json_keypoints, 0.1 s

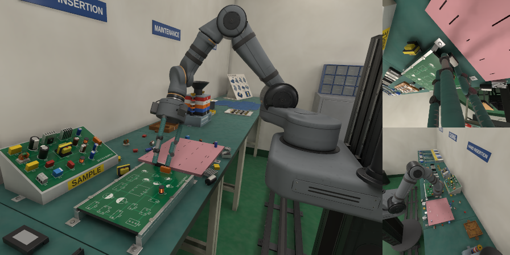R 487 104 46, 1 47 -88, -1 -88 -47, 42. Base. Camera 152 669 353, 36 -89 -28, -92 -39 5
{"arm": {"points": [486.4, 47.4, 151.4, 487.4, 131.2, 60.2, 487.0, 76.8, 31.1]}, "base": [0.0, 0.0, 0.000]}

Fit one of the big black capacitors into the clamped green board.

{"arm": {"points": [482.5, 21.6, 165.4, 483.6, 104.1, 73.5, 483.1, 52.3, 45.7]}, "base": [0.0, -0.1, 0.000]}
